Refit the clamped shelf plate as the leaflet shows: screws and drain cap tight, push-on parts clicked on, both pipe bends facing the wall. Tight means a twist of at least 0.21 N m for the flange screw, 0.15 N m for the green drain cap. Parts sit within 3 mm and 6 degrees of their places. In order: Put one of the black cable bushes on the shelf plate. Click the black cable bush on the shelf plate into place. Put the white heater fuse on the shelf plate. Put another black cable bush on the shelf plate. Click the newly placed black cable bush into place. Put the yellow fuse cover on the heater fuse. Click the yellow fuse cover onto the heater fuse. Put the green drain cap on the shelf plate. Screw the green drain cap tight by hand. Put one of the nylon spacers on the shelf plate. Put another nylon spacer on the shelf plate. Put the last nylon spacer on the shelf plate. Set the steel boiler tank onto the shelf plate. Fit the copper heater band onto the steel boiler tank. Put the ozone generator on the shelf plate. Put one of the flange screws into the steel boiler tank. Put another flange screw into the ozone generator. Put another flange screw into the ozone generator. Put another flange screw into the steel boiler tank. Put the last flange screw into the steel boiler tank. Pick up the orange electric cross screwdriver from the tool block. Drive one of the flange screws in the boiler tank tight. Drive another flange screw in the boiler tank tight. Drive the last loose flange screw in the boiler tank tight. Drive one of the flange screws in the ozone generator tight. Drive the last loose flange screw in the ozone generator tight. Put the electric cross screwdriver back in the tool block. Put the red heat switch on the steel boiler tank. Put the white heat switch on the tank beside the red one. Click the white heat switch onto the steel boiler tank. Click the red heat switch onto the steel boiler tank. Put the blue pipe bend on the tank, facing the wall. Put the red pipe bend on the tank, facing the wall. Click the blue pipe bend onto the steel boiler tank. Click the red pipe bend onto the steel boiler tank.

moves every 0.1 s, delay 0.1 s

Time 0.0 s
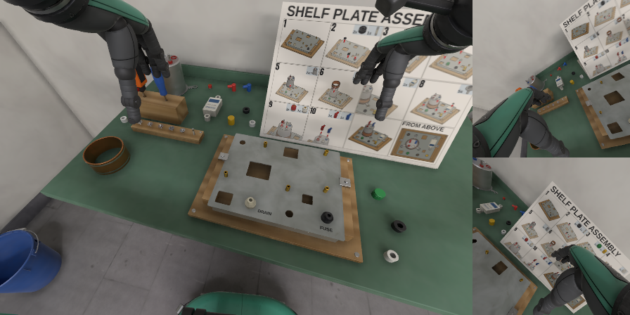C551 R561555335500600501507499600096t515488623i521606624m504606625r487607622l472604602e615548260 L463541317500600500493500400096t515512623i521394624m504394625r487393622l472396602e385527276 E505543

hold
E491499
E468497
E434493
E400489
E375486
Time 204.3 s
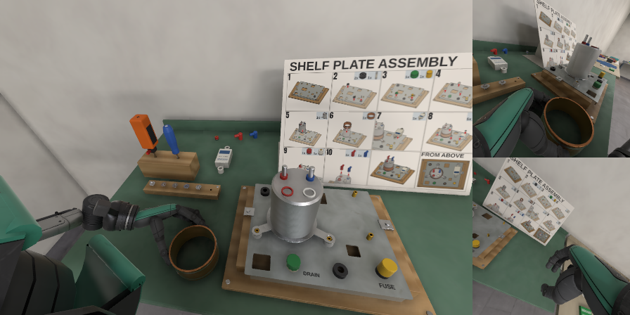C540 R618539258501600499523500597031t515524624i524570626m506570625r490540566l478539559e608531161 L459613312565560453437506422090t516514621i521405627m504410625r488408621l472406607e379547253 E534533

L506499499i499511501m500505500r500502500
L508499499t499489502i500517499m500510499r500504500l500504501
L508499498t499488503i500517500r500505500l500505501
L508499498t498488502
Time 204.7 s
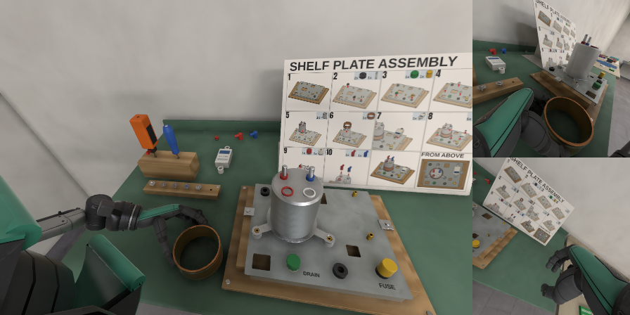C540 R618539258501600499523500597031t515524624i524570626m506570625r490540566l478539559e608531161 L462613312565560452437506422088t516512622i521406626m504412625r488411621l472410609e379547254 E534533

L508500498i500513500r500503500l500502500
L505500499t500495501i500505500m500502500r500500501l500499500
Lt500501499i500499500m500499500r500497500l500499500
Lt500502499m500499500r500496500l500497500
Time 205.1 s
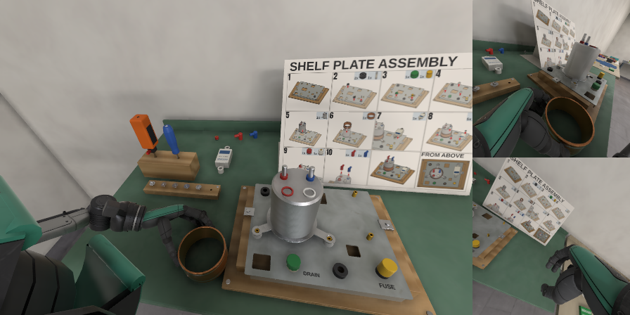C540 R618539258501600500523500597031t515524624i524570626m506570625r490540566l478539559e608531161 L464613311565560452437506422088t516512622i521406625m503412625r488414622l472412609e379547255 E534533

Lt500502499i500498501m500498500r500496499l500497500
Lt500502499m500497500r500497500
Lt500504497i500496500m500495500r500495500l500496498
Lt500509494i500486495m500485500r500485500l500489495
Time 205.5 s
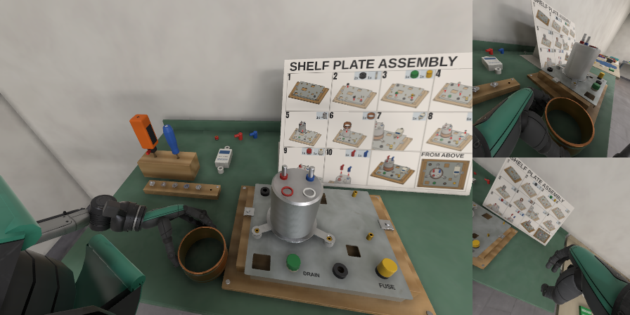C540 R618539258501600499523500597031t515524624i524570626m506570625r490540566l478539559e608531161 L464613311565560452437506422094t516516621i521403626m503410625r488409621l473410609e379547255 E534533

Lt500513493i500482493m500477496r500481496l500482491
Lt498509495i500486493m501480494r500482495l499480488
Lt499504498m501488495r500487495l499486491
Lt500499500
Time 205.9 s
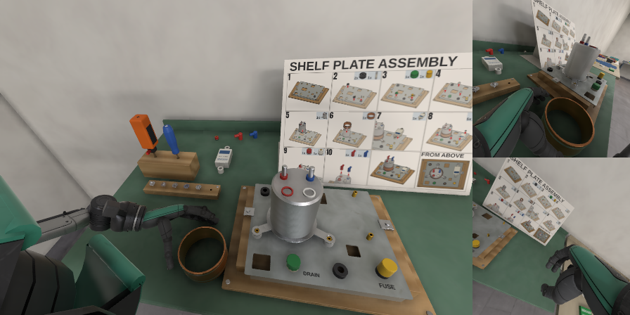C540 R618539258501600499523500597031t515524624i524570626m506570625r490540566l478539559e608531161 L464613311565560453437506422096t515528614i521386619m504386621r487388618l473392600e379547255 E534533

Lt501497502l499496497
Lt500496502
Lt500496503
Lt502497502
Lt502499501
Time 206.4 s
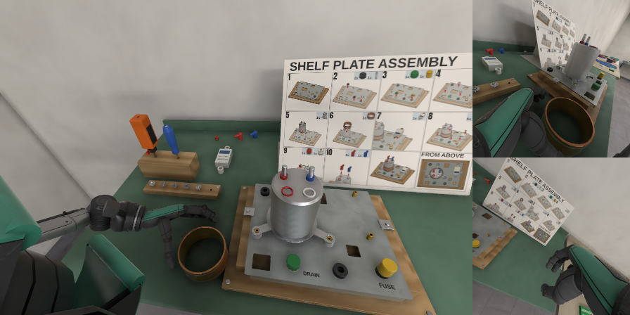C540 R618539258501600499523500597031t515524624i524570626m506570625r490540566l478539559e608531161 L464613311565560453438506422096t515524616i521385618m504384620r487383616l472386596e379547255 E534533

Lt499499500
hold
L501500497500497500500
L503500493500493500500
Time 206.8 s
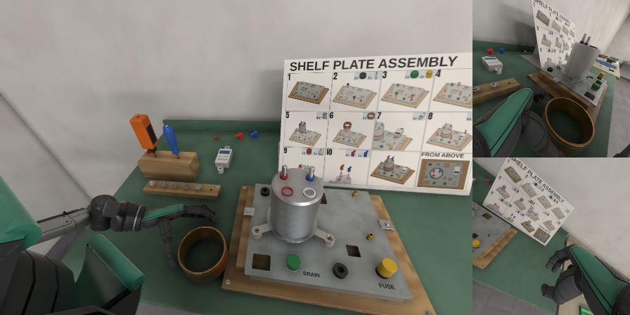C540 R618539258501600499523500597031t515524624i524570626m506570625r490540566l478539559e608531161 L464613311565560453438506422096t515522617i521385618m504384620r487383616l472386596e379547255 E534533

L503499490500491499500
L503499489500491499500
L503500491500492499500
L503500493500493499500
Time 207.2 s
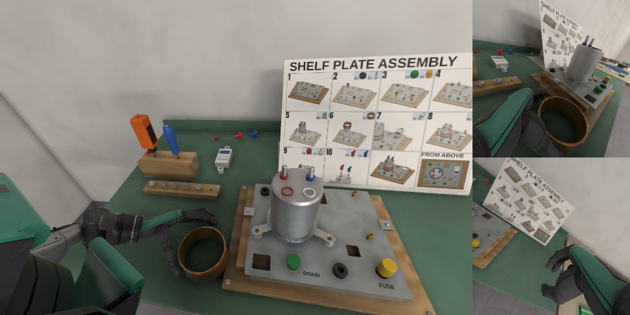C540 R618539258501600500524500597031t515524624i524570626m506570625r490540566l478539559e608531162 L466613308571559461448506415096t515522617i521385618m504384620r487383616l472386596e379546247 E534533

L502500496
hold
hold
Lm500502501r500502501l500502501
Lt500494504i500505504m500508505r500508505l500507505
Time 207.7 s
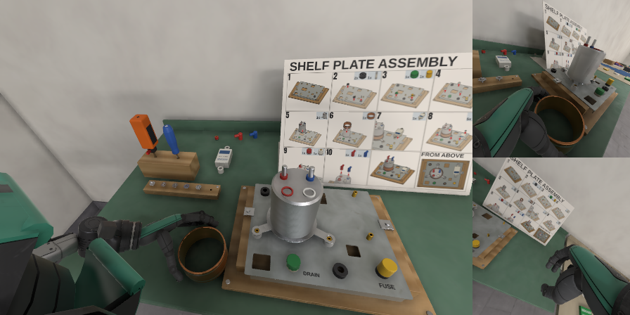C540 R618539258501600499523500597031t515524624i524570626m506570625r490540566l478539559e608531161 L467613306573559465452507412096t515522617i521385618m504384620r487383616l472387596e380546243 E534533

Lt500489506i500510506m500512505r500512506l500510507
Li500511506m500506503r500506503l500505504
Lt500495502i500507503m500505501r500505501l500504503
Lt501495501i500504501m500499500r500504500l500503502
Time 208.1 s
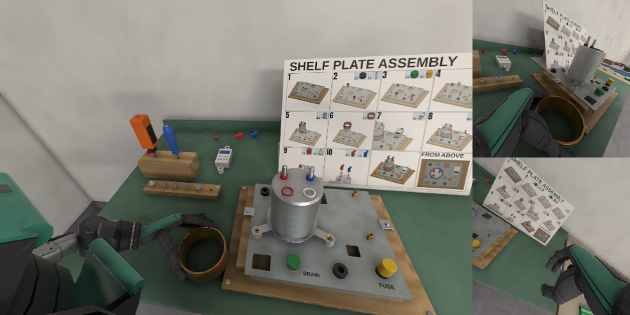C540 R618539258501600500523500597031t515524624i524570626m506570625r490540566l478539559e608531161 L466613306573559465452507412096t514515622i521390623m504393625r487393621l472395602e380546243 E534533

Lt501486503i499509502m500502500
Lt501474505i499511503m500504501
Li499511503
L500500500
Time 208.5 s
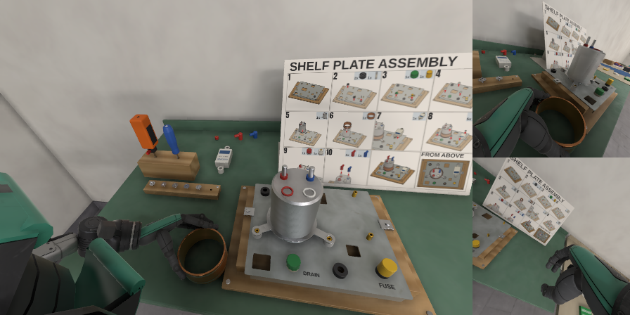C540 R618539258501600500523500597031t515524624i524570626m506570625r490540566l478539559e608531162 L466613306573558465452507412096t514515622i521392623m504397625r488397621l472398604e380546243 E534533

hold
Li499512503
hold
Lt502479504i499511503
Lt501486503i499508502m500499499
Lt501491502i499506502m500497499
Lt501494501i499505501
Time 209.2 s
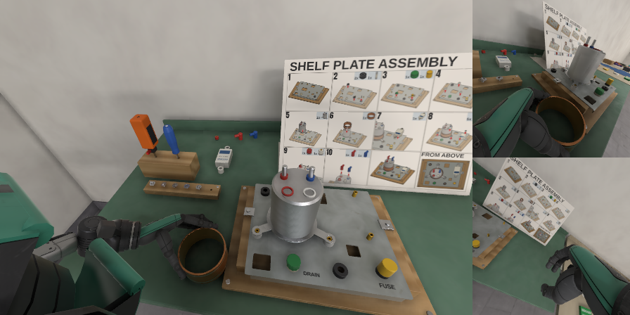C540 R618539258501600500523500597031t515524624i524570626m506570625r490540566l478539559e608531161 L466613306573559465452507413096t515514622i521390622m504397625r488397621l472398604e380546243 E534533

Lt501496501i499504502m500498500
Lt500499500i500502501m500501500
L500500499t499500500i500499500
L499500499t500501500i500498499m500501500r500499500l500499499
Lt500501500i500498499m500498500r500497500l500498499
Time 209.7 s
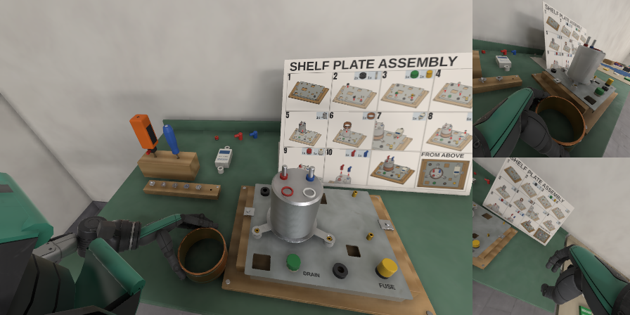C540 R618539258501600499523500597031t515524624i524570626m506570625r490540566l478539559e608531161 L466613306573558465452507412096t515515621i521389622m504396625r488397621l472398604e380546243 E534533

L501500500500499502500t500501500i500497498m500497500r500497500l500497498
L502501499500499503500t500503499i500495497m500495499r500495499l499494496
L503501498500500503500t501506496i500491493m500493496r500492496l500494496
L504502498501500503500t501504497i500491492m500494497r500493497
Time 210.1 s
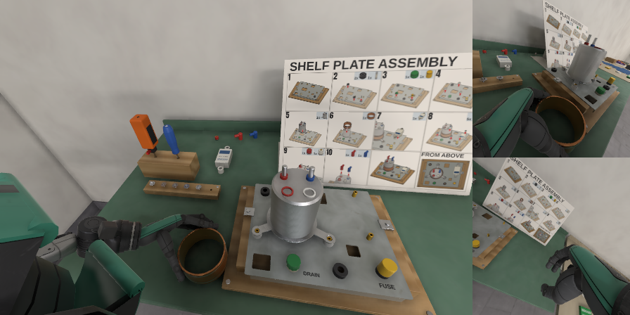C540 R618539258501600500523500597031t515524624i524570626m506570625r490540566l478539559e608531161 L466613306572560465453505412096t514520620i521387621m504391624r487392621l472396603e380545243 E534533

Lt501501498i500497496r500496498
L501500500t502498501i500503502m500499500l499496497
Lt502497501i500506504
Lt499499500i500502502m500505503r500505503l499505503
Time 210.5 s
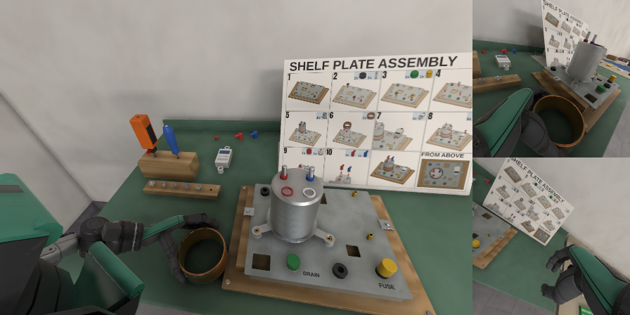C540 R618539258501600499523500597031t515524624i524570626m506570625r490540566l478539559e608531161 L467614306570562466453505412096t516521619i521383617m504387622r487386618l473393600e379544244 E534533

Lt498494503i500505503m500510504r500510504
Lt499490505i500509506m500505503r500506503
Lt500492504i500512506m500505501r500504501
Lt501498501i500500499m500499500l500497498
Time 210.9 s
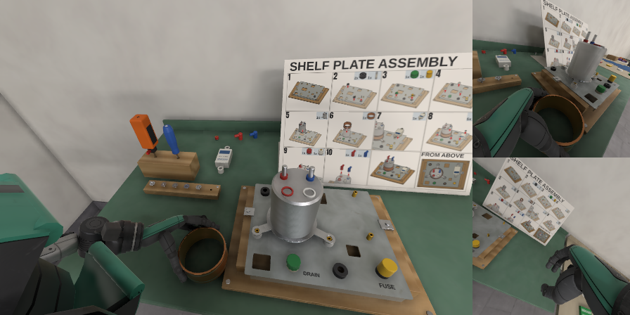C540 R618539258501600500523500597031t515524624i524570626m506570625r490540566l478539559e608531161 L467614306570562466453505412096t514517621i521389622m504394625r487394621l472400605e379544244 E534533

Lt501493501i500502500m500501500
hold
Lt501490503i500506502m500505500r500503500l499499499
Lt501491503i500507503m500506501
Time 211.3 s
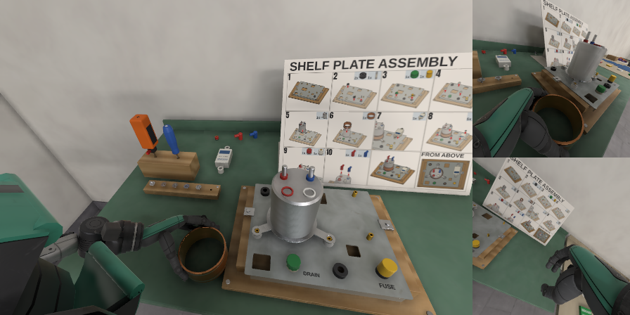C540 R618539258501600499523500597031t515524624i524570626m506570625r490540566l478539559e608531161 L467614306570562466453505412096t514514622i521391622m504395625r488397621l473402605e379544244 E534533

Lt501490503i500507503
Lt501488504
Lt501487504i500508503
Lt501485504
hold
Lt501483504i500511504m500506501
L500500500500500501500t501482504i500512504m500507501
L498499500
L497498500t502480504i499514504m500508500
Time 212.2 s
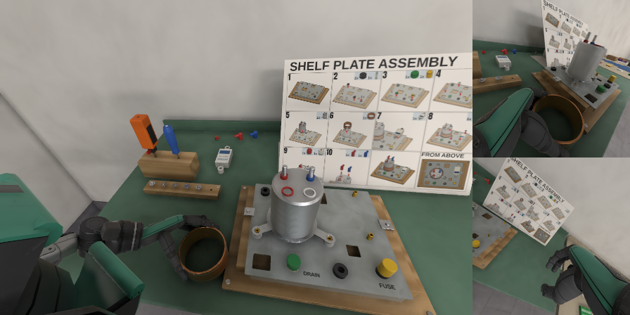C540 R618539258501600499523500597031t515524624i524570626m506570625r490540566l478539559e608531161 L467614306570562466453505412096t514513622i521389622m504395626r488398621l473403606e379544244 E534533

L496497501t501481504i499512504
L497497501t501482503i499511503
L498495500t501484504i500509503m500507501
L499493500t501486503i500509503m500506501
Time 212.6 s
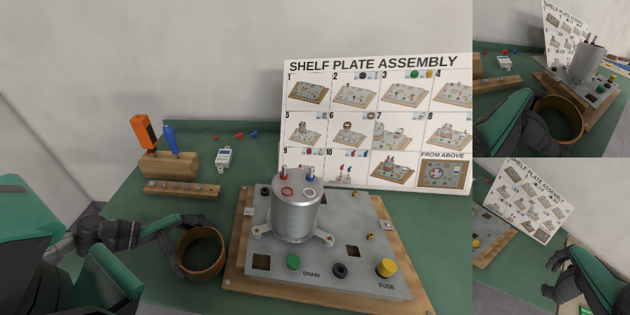C540 R618539258501600499523500597031t515524624i524570626m506570625r490540566l478539559e608531161 L466613306570563466452505412096t514513622i521391622m504395625r488398621l473403606e379543243 E534533

L499493500t501488503i500508503
L499494500t501485503i500510503
hold
Lt500487503m501507501
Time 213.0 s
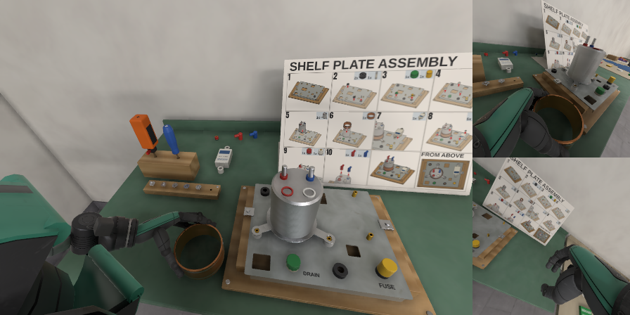C540 R618539258501600499523500597031t515524624i524570626m506570625r490540566l478539559e608531161 L465610306570563466453505412096t515513622i521390622m504395625r488398621l473402606e379541242 E534533

Lt500487503m501508501
Lt500484504i500511504m500509501
Lt500481504i499512504
hold
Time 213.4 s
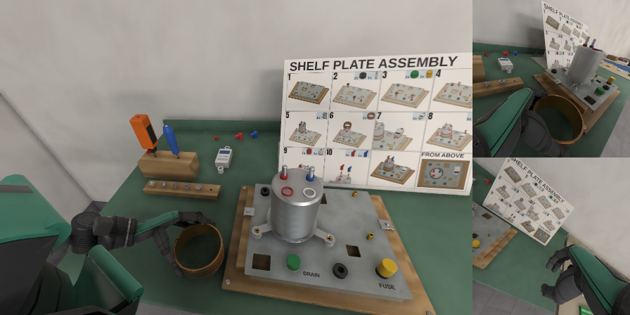C540 R618539258501600499523500597031t515524624i524570626m506570625r490540566l478539559e608531161 L465610306570563466453505412096t514514622i521391622m504395625r488398621l473402606e379541242 E534533

L500495500t501481504m501508501
L500484500t501483504i500511503
L502473502500501500500
L508465505500504500500
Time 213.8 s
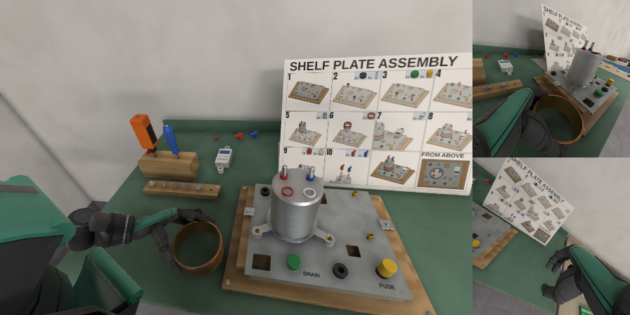C540 R618539258501600499523500597031t515524624i524570626m506570625r490540566l478539559e608531161 L465606306570563466452505412096t514513622i521392622m504395626r488398621l473402606e379539241 E534533

L514459509499508499500t501480504m500509501
L518454512499511499500t501478504i499511503
L521451515499512499500
L522449515500512499500
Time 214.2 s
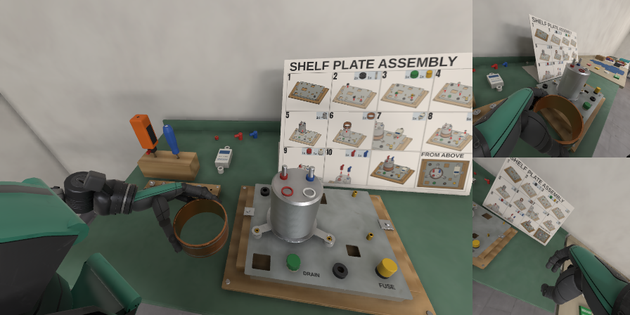C540 R618539258501600499523500597031t515524624i524570626m506570625r490540566l478539559e608531161 L471588310565563457442504419096t514513622i520392622m504395625r488398621l473402606e378534247 E534533

L522449515500512499500t500480504
L522449514500512499500
L525450514499513499500
L530453514499513499500
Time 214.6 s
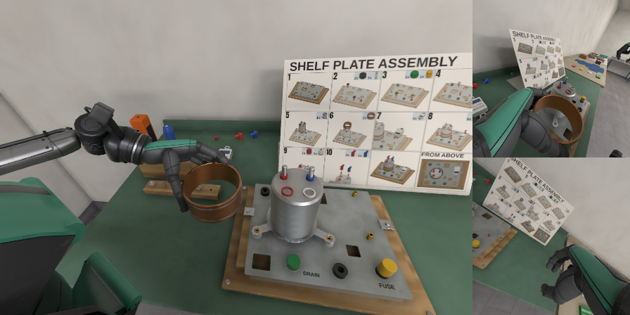C540 R618539258501600500523500597031t515524624i524570626m506570625r490540566l478539559e608531161 L480566316556562446428505431096t514513622i520392622m504395626r487398621l473402605e378533263 E534533

L537460513500513499500
L546472510500514500500
L553483507500514500500
L557492504499513499500
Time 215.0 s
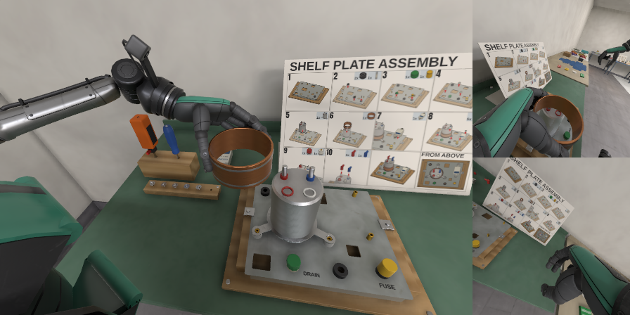C540 R618539258501600499524500597031t515524624i524570626m506570625r490540566l478539559e608531161 L496552320543562435415504448096t514513622i520392622m504395626r487398621l473402605e385533288 E534533

L555498502499511499500
L549504502500510499500
L537508501500507500500i500512504m501510501
L518513500500503500500
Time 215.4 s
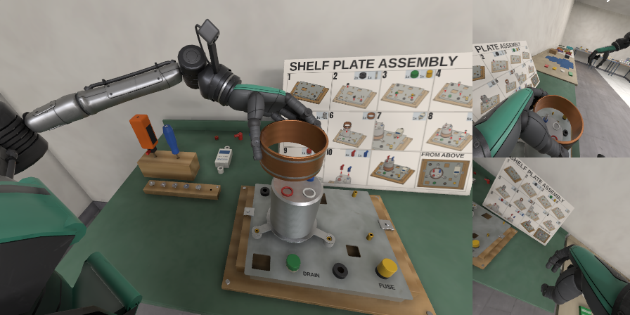C540 R618539258501600499524500597031t515524624i524570626m506570625r490540566l478539559e608531161 L517551322532561428407504463096t514513622i520392622m504395626r487398621l473401605e402535311 E534533

L504514500
L498509500
Lt500482504i500511503m501509501
Lt500483504
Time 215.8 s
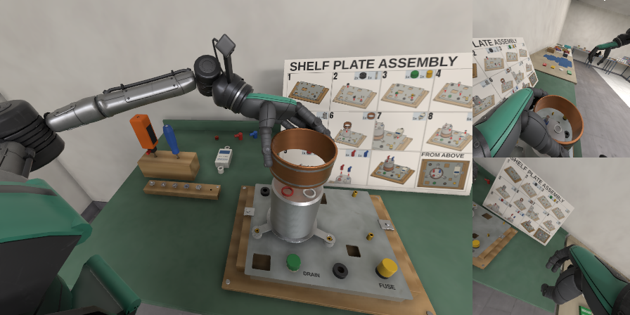C540 R618539258501600500523500597031t515524624i524570626m506570625r490540566l478539559e608531161 L520555322531561427407504464096t514513622i521392622m504395626r487398621l472401605e407537315 E534533

hold
Lt501480504m500509501
hold
L500503500t502479504i499511503m500510501
